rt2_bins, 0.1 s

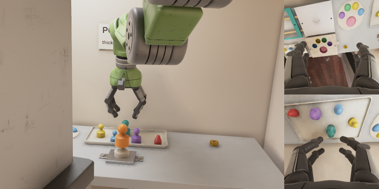R 561 33 858, 22 4 -97, -17 99 0, 43, tips 18 -29 147, 18 30 146, -18 29 147, -18 -29 147. L 387 344 987, 0 0 -100, 0 -100 0, 126, tips 18 74 147, 18 -74 147, -18 -74 147, -18 74 147. Base. Camera -271 -229 1115, 94 24 -23, 26 -97 4

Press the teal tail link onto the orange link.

0 128 128 128 128 128 128 167 128 128 128 128 128 128 128 128 128 128 128 128 128 128 128 128 128 128 0 128 128 128 128 128 128 128 128 128 128 128 128 128 128 128
